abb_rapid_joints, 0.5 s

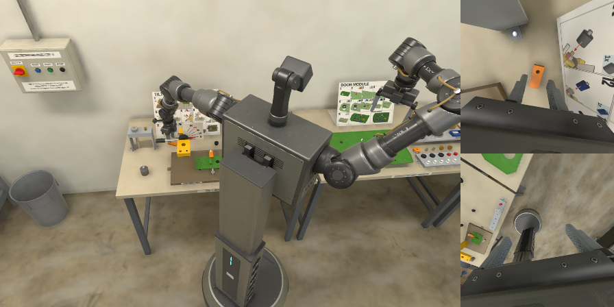R joints -23 147 57 110 -84 53 153, 408 -284 652, 0 0 -100, 0 -100 0, 110. L joints 39 79 -114 56 -18 25 -164, 182 783 50, 0 0 -100, 94 33 0, 40. Torso joints 915. Base. Camera -694 -362 1341, 56 42 -71, 63 -78 3
T_ROB_R: MoveAbsJ [-23.1,146.7,57.1,110.1,-83.6,52.7,153.3], vmax, fine, tool0;
T_ROB_R: g_MoveTo 110.0;
T_ROB_L: MoveAbsJ [39.3,79.4,-113.8,55.7,-17.6,24.9,-163.8], vmax, fine, tool0;
T_ROB_L: g_MoveTo 40.0;
Set_torso [915.0];
Set_base [0.0,0.0,0.0];

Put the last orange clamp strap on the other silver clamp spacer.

T_ROB_R: MoveAbsJ [-23.1,146.7,57.1,110.1,-83.6,52.6,153.3], vmax, fine, tool0;
T_ROB_L: MoveAbsJ [37.9,78.3,-113.7,54.4,-16.2,25.3,-162.9], vmax, fine, tool0;
